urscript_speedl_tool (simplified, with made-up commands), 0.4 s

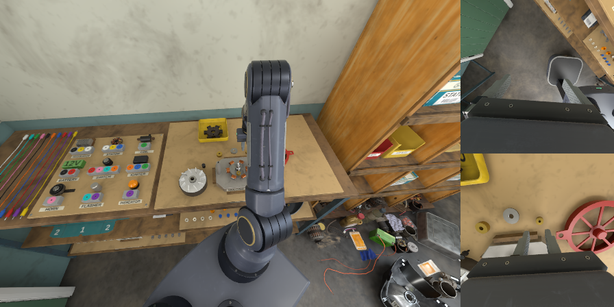R 86 664 552, 0 100 0, 100 0 8, 32. L -564 412 -114, 0 100 0, 73 0 68, 110. Base. Head -43 52. Camera 739, 0 79 61, 100 0 0

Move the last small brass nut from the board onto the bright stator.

right: speedl(in_tool([0.024, 0.010, 0.020, 0.00, 0.00, -0.02]), a=5)
right: rq_move(182)
left: speedl(in_tool([-0.001, 0.000, 0.000, 0.00, 0.00, 0.00]), a=5)
left: rq_move(0)
set_base([0.000, 0.000, 0.000])
set_head([0.00, 0.00])
